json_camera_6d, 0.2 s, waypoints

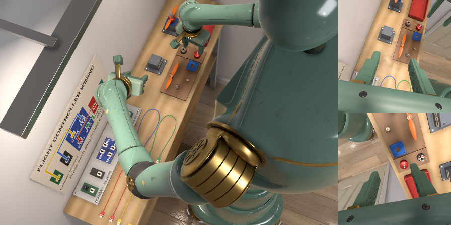R 89 -236 1416, 9 35 93, -84 -47 25, 54. L -107 -120 1293, 28 -33 90, 95 24 -21, 50. Base. Camera 1427, -7 -34 -94
{"right": {"position": [0.089, -0.236, 1.416], "rotation": [-0.529, 0.810, -0.253, -0.845, -0.472, 0.252], "gripper": 0.054}, "left": {"position": [-0.107, -0.120, 1.293], "rotation": [0.145, -0.912, -0.383, 0.948, 0.239, -0.209], "gripper": 0.050}, "base": [0.000, 0.000, 0.000]}

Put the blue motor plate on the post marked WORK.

{"right": {"position": [0.086, -0.231, 1.426], "rotation": [-0.395, 0.873, -0.286, -0.914, -0.344, 0.214], "gripper": 0.054}, "left": {"position": [-0.112, -0.126, 1.299], "rotation": [0.227, -0.864, -0.449, 0.918, 0.344, -0.199], "gripper": 0.050}, "base": [0.000, 0.000, 0.000]}
